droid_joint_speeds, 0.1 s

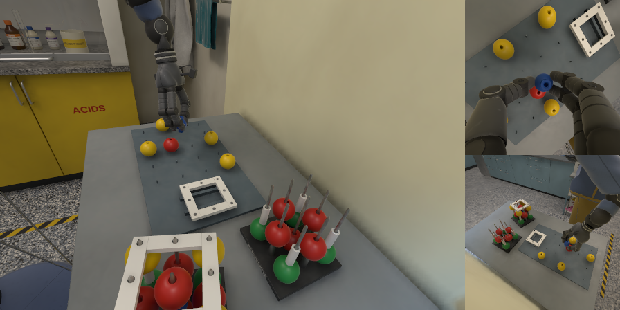R joints 119 -2 -124 100 -70 18 -51, 722 71 131, 12 -28 -95, -58 -80 16, 25, tips 0 -25 176, 15 23 178, -15 23 178. Torso joints 689. Base. Camera 628 -567 471, 34 74 -59, 93 -35 9

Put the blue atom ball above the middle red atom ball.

[0.12, 0.33, -0.20, 0.07, 0.04, -0.01, -0.38, 0.93, 0.000, 0.000, 0.000, 0.000, 0.000, 0.000, 0.000, 0.000, 0.000, 0.001, 0.000, 0.000, 0.00]
